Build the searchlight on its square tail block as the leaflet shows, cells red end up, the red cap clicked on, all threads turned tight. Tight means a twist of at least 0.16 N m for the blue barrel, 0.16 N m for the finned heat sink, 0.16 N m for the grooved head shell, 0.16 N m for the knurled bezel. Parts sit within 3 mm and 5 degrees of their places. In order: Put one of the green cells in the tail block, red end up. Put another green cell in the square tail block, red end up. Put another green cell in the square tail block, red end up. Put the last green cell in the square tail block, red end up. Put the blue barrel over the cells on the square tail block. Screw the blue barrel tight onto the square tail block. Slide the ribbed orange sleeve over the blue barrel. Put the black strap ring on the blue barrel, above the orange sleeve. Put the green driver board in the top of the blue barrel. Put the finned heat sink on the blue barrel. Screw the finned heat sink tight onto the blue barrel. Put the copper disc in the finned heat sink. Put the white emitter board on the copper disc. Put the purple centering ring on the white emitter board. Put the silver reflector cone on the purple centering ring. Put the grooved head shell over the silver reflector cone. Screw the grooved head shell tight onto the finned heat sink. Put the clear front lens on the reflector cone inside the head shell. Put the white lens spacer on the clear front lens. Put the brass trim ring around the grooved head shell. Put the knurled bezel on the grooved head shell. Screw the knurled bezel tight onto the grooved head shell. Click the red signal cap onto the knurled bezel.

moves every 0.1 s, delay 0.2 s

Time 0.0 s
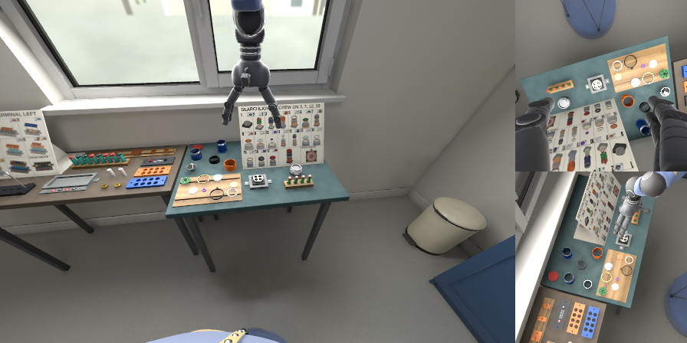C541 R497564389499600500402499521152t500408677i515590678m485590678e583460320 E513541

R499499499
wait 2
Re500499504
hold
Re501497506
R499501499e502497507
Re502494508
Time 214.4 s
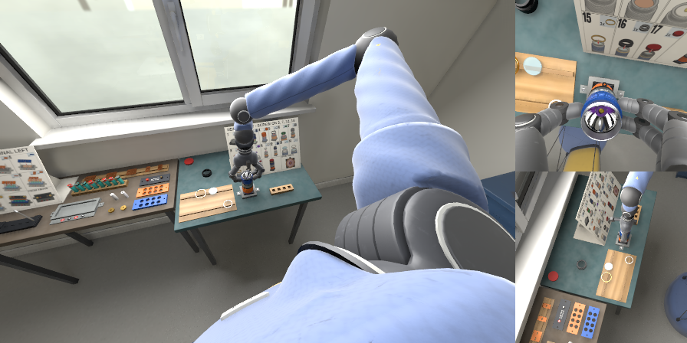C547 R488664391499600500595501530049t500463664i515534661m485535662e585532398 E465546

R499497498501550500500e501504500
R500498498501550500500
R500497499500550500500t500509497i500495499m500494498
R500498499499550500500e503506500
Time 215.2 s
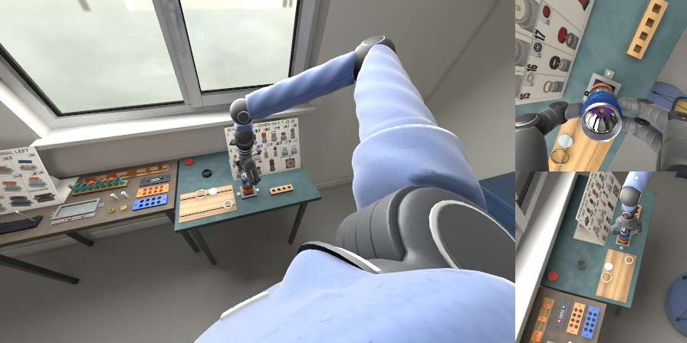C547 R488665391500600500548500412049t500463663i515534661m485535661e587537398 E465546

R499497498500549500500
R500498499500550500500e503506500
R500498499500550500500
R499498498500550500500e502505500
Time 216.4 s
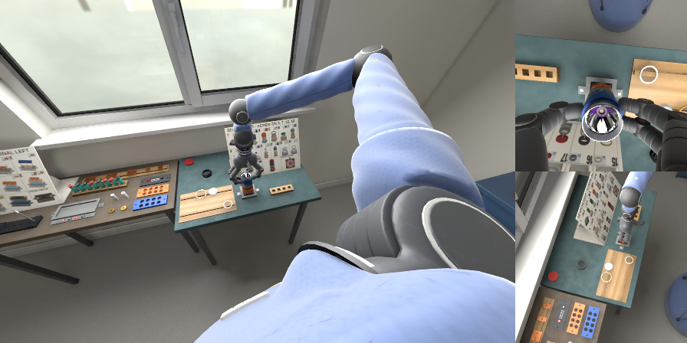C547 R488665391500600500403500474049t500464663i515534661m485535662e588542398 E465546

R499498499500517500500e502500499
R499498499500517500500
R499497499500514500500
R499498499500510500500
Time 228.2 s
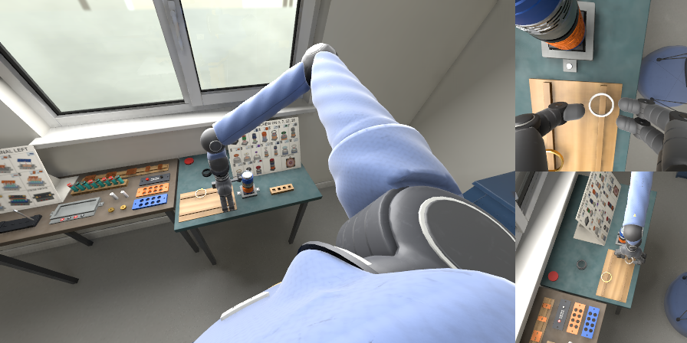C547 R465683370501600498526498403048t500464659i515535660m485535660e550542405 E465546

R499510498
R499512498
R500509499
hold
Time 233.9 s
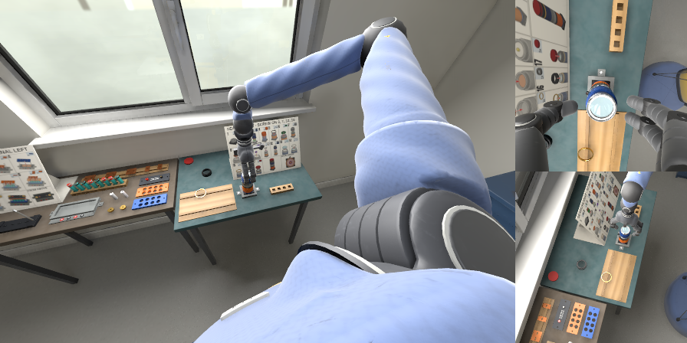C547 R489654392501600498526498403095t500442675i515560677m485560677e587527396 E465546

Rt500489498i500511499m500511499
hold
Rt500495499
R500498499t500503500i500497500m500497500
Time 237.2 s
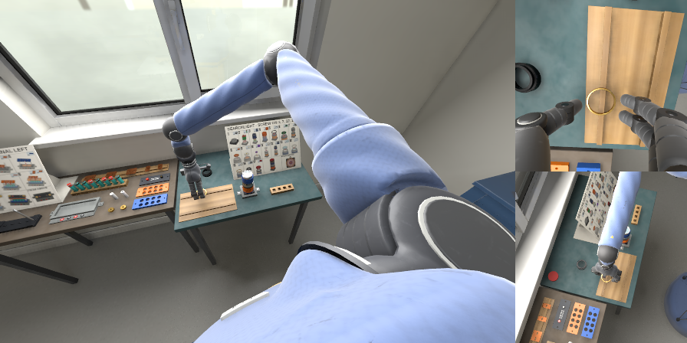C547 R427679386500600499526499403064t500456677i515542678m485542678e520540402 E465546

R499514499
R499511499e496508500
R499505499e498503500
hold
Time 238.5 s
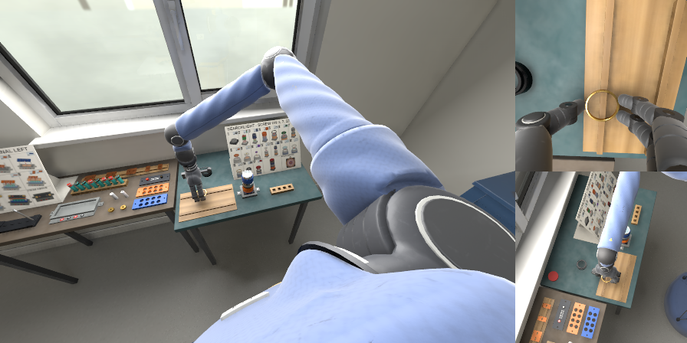C547 R427684386500600499526499403052t500463677i515538678m485537678e518543402 E465546

Rt500506498i500496499m500497499
Rt500510498i500493499m500496499
R500499499i500494499m500495499
Ri500493499m500494499
hold
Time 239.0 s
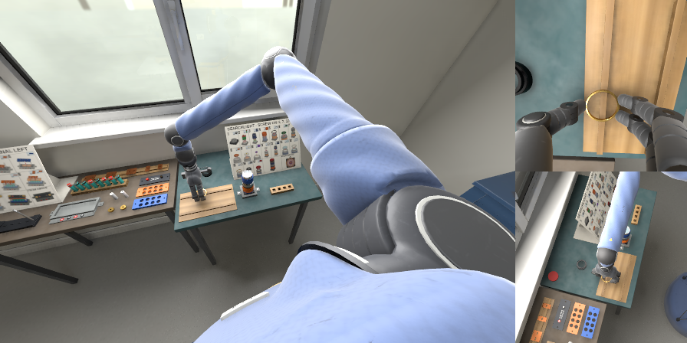C547 R427685386500600499526499403050t500464676i515537678m485536678e518543402 E465546

hold
R500494499
R501487499
R503477499501499500500
R506467499500497500500
R516456500500493500500e522471500
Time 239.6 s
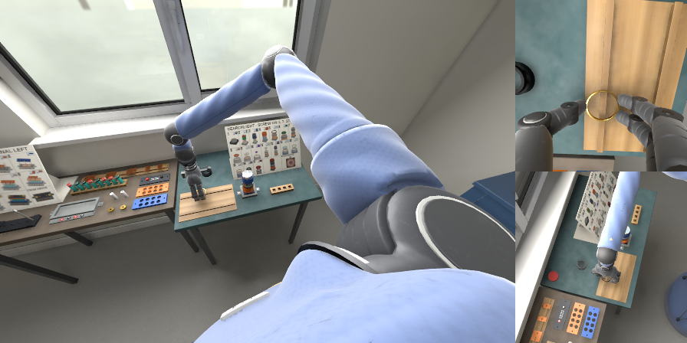C547 R427682386500600499526499403049t500465676i515537678m485536678e519542402 E465546

R528451502500488500500e531465499
R539452502500483499500
R546457503500479499500
R552464503499476499500
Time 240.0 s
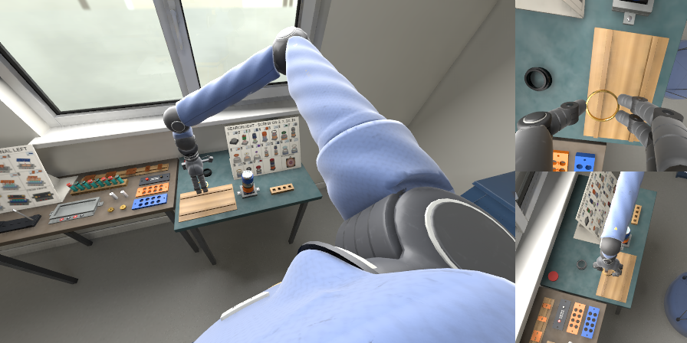C547 R434666386500600500535500406049t500465676i515537678m485536678e528530402 E465546

R556470504499475499500
R559474505500474499500e560482493
R560479504500473499500e561487491
R561484504500473499500e562492489
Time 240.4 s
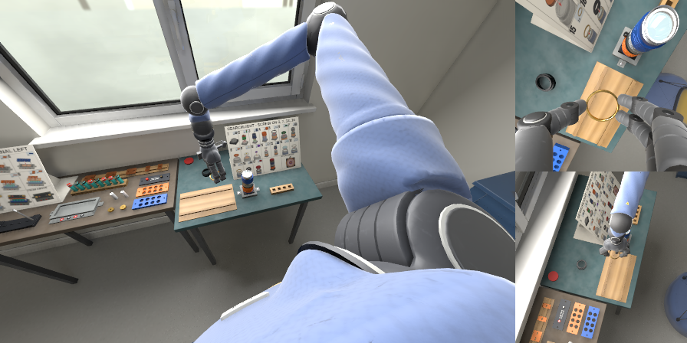C547 R454651388500600500564500423049t500465676i515537678m485536678e551519401 E465546

R559491504499474499500e560499488
R549500504499478499500
R535508502500484498500
R518511500500491498500
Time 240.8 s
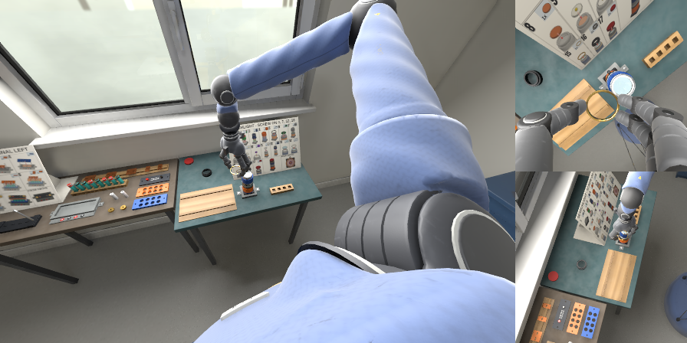C547 R479645391500600500588500452049t500465676i515537678m485536678e577515396 E465546

R505508499500497499500
R500505499
hold
hold
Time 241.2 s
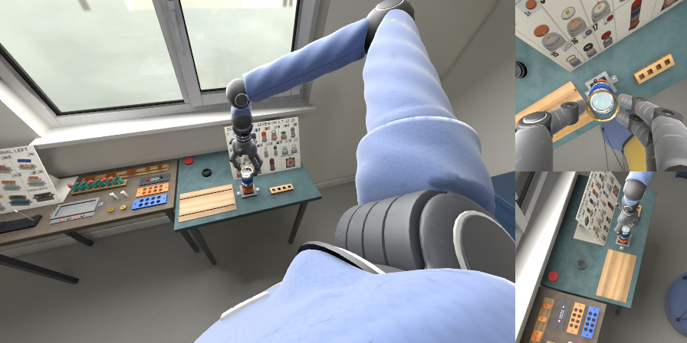C547 R488649391501600499594499466049t500465676i515537678m485536678e585518395 E465546

hold
hold
hold
R499500499
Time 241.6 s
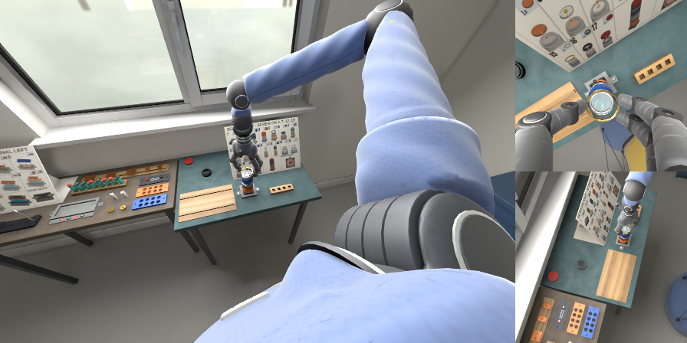C547 R488649391501600500594499466049t500465676i515537678m485536678e585518395 E465546

R498502499
R499503499
R499503499
R500503499501500500500
R500502499
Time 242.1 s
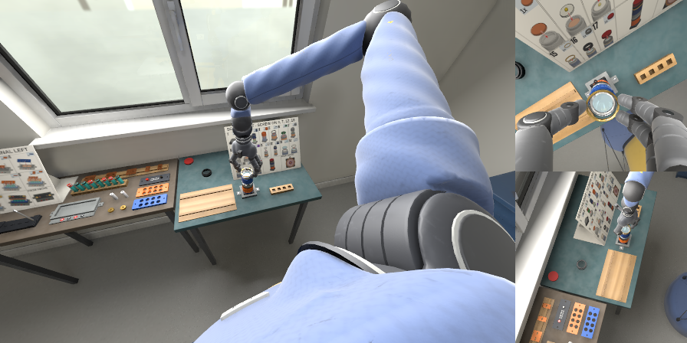C547 R488650391501600500594499466049t500465676i515537678m485536678e584519395 E465546

R500501499
R499500498
R499499497
R500499496
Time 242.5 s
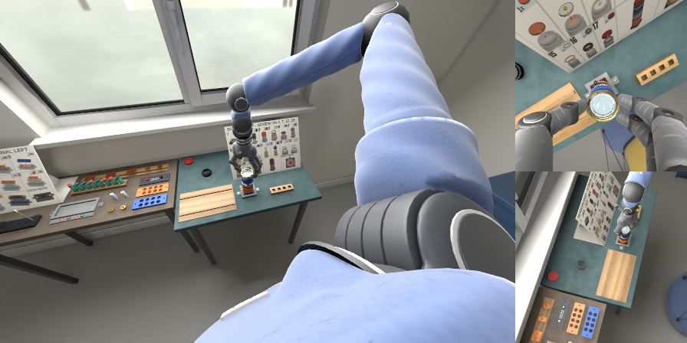C547 R488652392501600500594499466049t500465676i515537678m485536678e584520395 E465546

R501499498
R502499500
R501499501
R499499500
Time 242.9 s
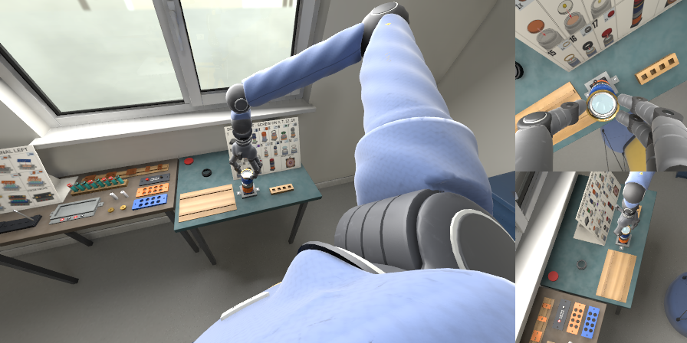C547 R488652391501600500594499466049t500465676i515537678m485536678e584520396 E465546

R498500499
R499502498
R499505498
R500507498e502512502
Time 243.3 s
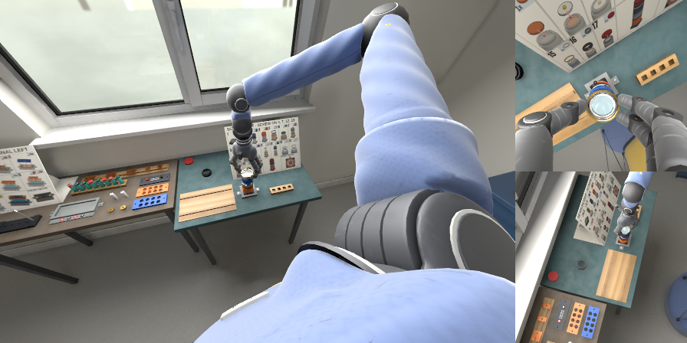C547 R488652392501600500594499466049t500465676i515537678m485536678e584520396 E465546

R500506499e504515502
R500503499t500505499i500495499m500495499e505516502
Rt500502500i500498500m500498500
Rt500499500i500501500m500501500
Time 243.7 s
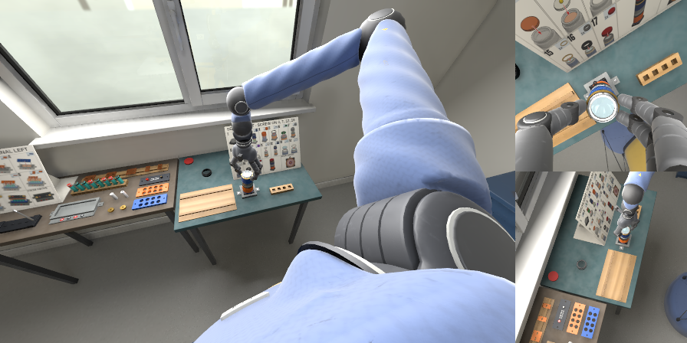C547 R488655391501600500594499466049t500465676i515537678m485536678e584523396 E465546

Rt500498500i500502500m500502500
Rt500497500i500503500m500503500
R500499499t500496500i500504500m500504500
Rt500496500i500502500
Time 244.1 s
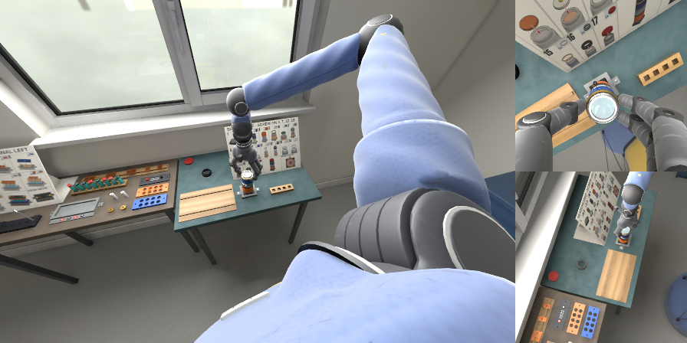C547 R488656391501600500594499466053t500463677i515538678m485537678e584525397 E465546

Rm500502500
Rt500498500
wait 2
R500486498t500498500i500502500m500502500
R499474499
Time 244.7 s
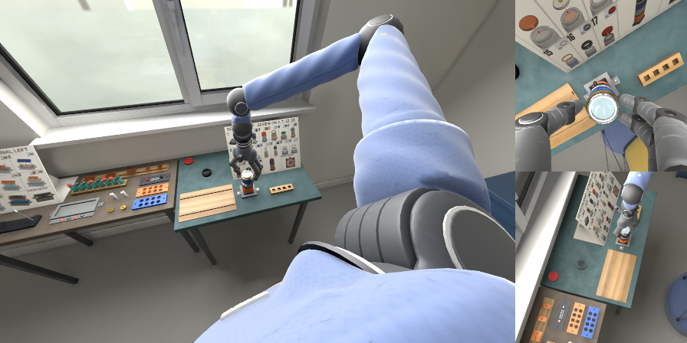C547 R488656391501600500594499466061t500458677i515541678m485541678e585526397 E465546

R492470502500499500500i500501500
R483477507
R466488516500497499500e467489506
R451499525500496499500e451493510
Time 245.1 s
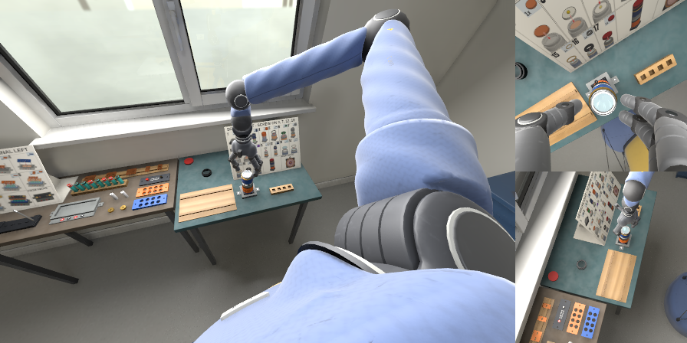C547 R487648392500600500594500467064t500456677i515542678m485542678e585522396 E465546

R443507529500496500500e443499511
R442511529500496500500
R443515529500495501500
R444519528501495501500
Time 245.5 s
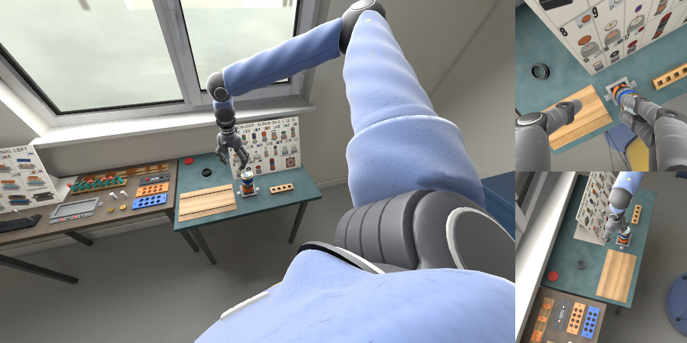C547 R469646401502600500596498471064t500456677i515542678m485543678e567518399 E465546

R446523528501496501500e444518505
R446526527501496501500e442518502
R450532525501496501500
R454538522502496501500
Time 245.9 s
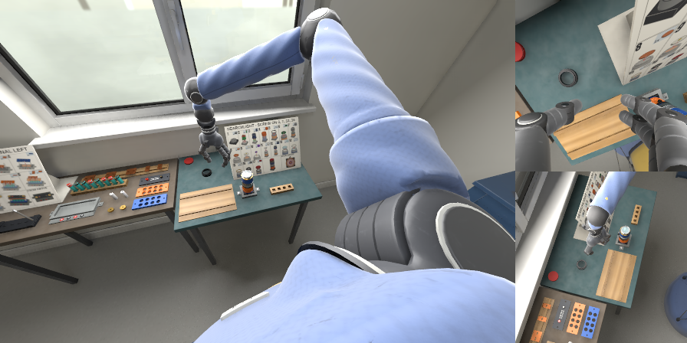C547 R446655414502600499597498477064t500456677i515542678m485543678e542523402 E465546

R467540517
R480538510502499502500
R492528504501499502500
R499515501
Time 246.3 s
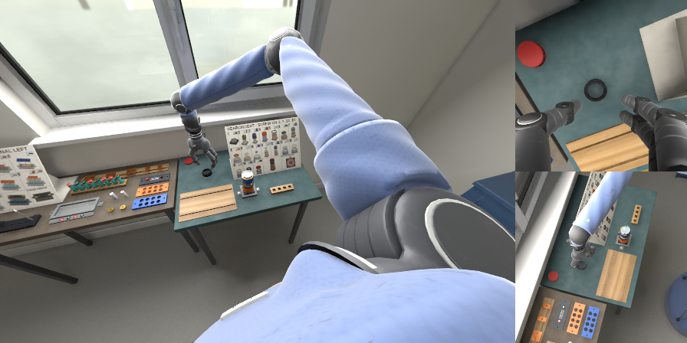C547 R428670423502600499598497482064t500456677i515542678m485543678e520533401 E465546

R501505499
hold
hold
hold
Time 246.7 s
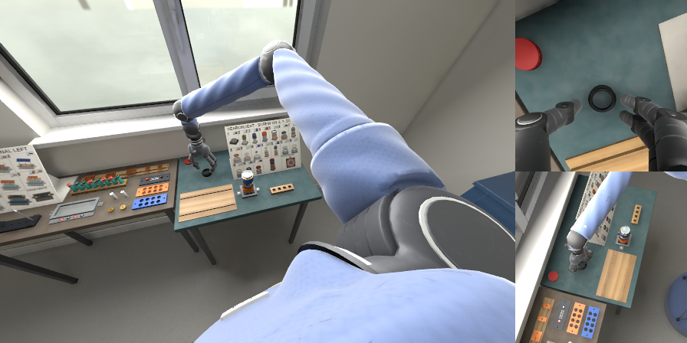C547 R426678425501600499599499483064t500456677i515542678m485543678e518539401 E465546

hold
hold
R500499500
hold
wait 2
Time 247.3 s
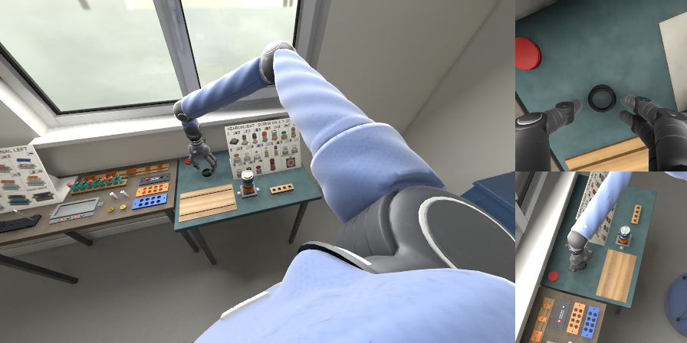C547 R426679425501600500599499483064t500456677i515542678m485543678e518539401 E465546

R501507499
R501516500
R501519500
R500513500
R500506499
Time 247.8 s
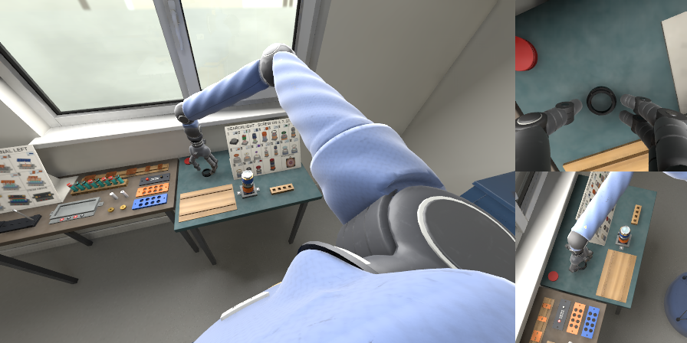C547 R426682425501600499599499483064t500456677i515542678m485543678e517542401 E465546

hold
hold
Rt500504500i500496500m500496500
Rt500505500i500495500m500495500
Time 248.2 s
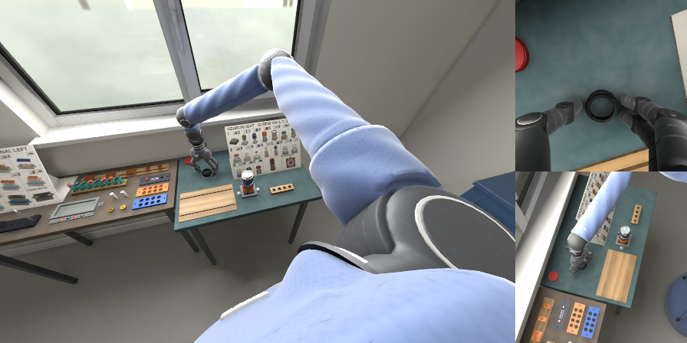C547 R426686425501600500599499483064t500456677i515542678m485543678e517544401 E465546

Rt500505500m500495500
Rt500505500i500495500m500495500
Rt500505500i500495500m500495500
Rt500505500i500495500m500495500
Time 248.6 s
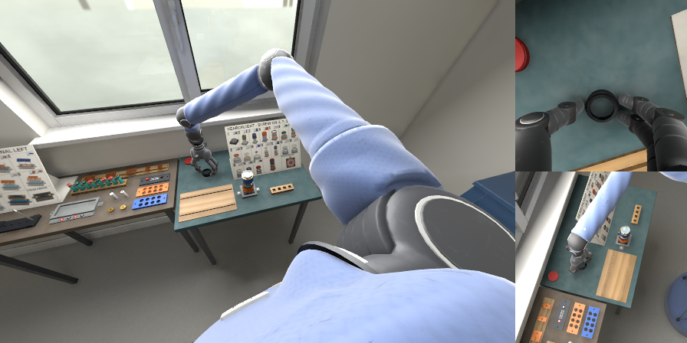C547 R426686426501600500599499483056t500460677i515538678m485538678e517544401 E465546

Rt500500499i500495500m500501500
Rt500504499i500498499m500498499
Rt500509498i500495499m500494499
Rt500514497i500492498m500490498
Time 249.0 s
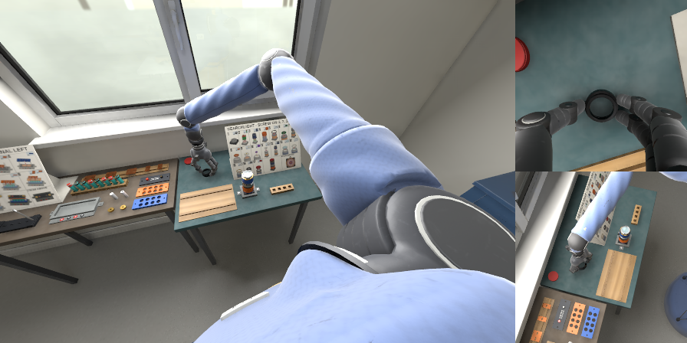C547 R426686426501600500599499483052t500461677i515535678m485536678e517544401 E465546

Rt500514497i500491498m500490498
Ri500490498m500490498
Rm500489498
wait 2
R501487498e498492499
R504474497500498500500e502483499
R511460493501491500500e514473500
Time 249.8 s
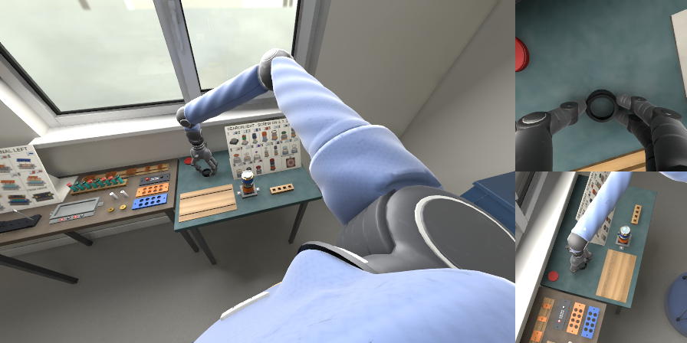C547 R427686425501600500599499483049t500464676i515535678m485535678e517544401 E465546

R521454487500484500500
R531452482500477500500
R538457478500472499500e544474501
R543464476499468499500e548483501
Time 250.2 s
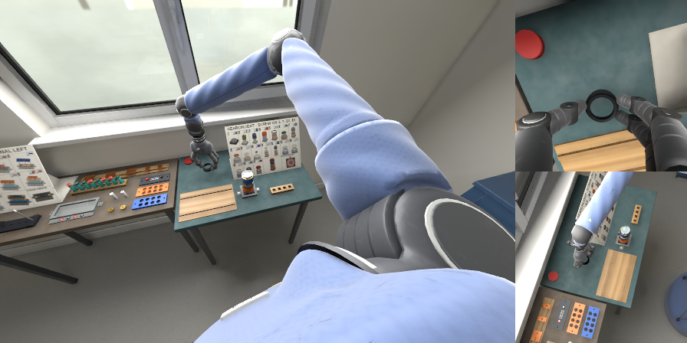C547 R433670422500600500600500499049t500464676i515535678m485535678e524533401 E465546

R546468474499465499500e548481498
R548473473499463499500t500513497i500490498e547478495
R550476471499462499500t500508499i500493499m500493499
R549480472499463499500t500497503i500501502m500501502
